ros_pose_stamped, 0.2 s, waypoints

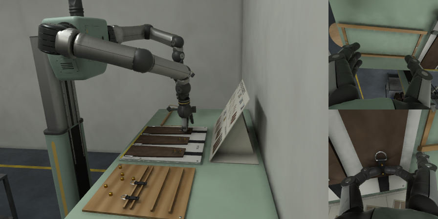R 527 115 16, 1 14 -99, 1 99 14, 8, tips 0 -15 129, 23 79 145, 0 10 131, -23 86 142. L 456 391 144, 0 -1 -100, -1 -100 1, 105, tips 0 62 145, 23 -60 147, 0 -61 146, -23 -61 146. Base. Camera 718 -1165 505, -22 94 -28, 98 21 -6
right_pose: {position: {x: 0.5268, y: 0.1150, z: 0.0163}, orientation: {x: 0.007, y: 0.998, z: 0.070, w: 0.003}}
right_gripper: {position: 0.0078}
right_thumb: {thumb_x: 0.0000, thumb_y: -0.0154, thumb_z: 0.1294}
right_index: {index_x: 0.0230, index_y: 0.0792, index_z: 0.1448}
right_middle: {middle_x: 0.0000, middle_y: 0.0101, middle_z: 0.1308}
right_ring: {ring_x: -0.0230, ring_y: 0.0861, ring_z: 0.1419}
left_pose: {position: {x: 0.4556, y: 0.3907, z: 0.1444}, orientation: {x: 1.000, y: -0.005, z: -0.001, w: 0.006}}
left_gripper: {position: 0.1053}
left_thumb: {thumb_x: 0.0000, thumb_y: 0.0623, thumb_z: 0.1449}
left_index: {index_x: 0.0230, index_y: -0.0605, index_z: 0.1467}
left_middle: {middle_x: 0.0000, middle_y: -0.0607, middle_z: 0.1464}
left_ring: {ring_x: -0.0230, ring_y: -0.0608, ring_z: 0.1461}
base: {forward: 0.0000, left: 0.0000, turn_left: 0.000}

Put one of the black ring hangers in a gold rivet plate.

right_pose: {position: {x: 0.5269, y: 0.1150, z: 0.0164}, orientation: {x: 0.007, y: 0.998, z: 0.070, w: 0.003}}
right_gripper: {position: 0.0094}
right_thumb: {thumb_x: 0.0000, thumb_y: -0.0163, thumb_z: 0.1293}
right_index: {index_x: 0.0230, index_y: 0.0791, index_z: 0.1449}
right_middle: {middle_x: 0.0000, middle_y: 0.0111, middle_z: 0.1307}
right_ring: {ring_x: -0.0230, ring_y: 0.0880, ring_z: 0.1414}
left_pose: {position: {x: 0.4557, y: 0.3908, z: 0.1444}, orientation: {x: 1.000, y: -0.005, z: -0.001, w: 0.006}}
left_gripper: {position: 0.1055}
left_thumb: {thumb_x: 0.0000, thumb_y: 0.0630, thumb_z: 0.1449}
left_index: {index_x: 0.0230, index_y: -0.0609, index_z: 0.1469}
left_middle: {middle_x: 0.0000, middle_y: -0.0606, middle_z: 0.1463}
left_ring: {ring_x: -0.0230, ring_y: -0.0609, ring_z: 0.1460}
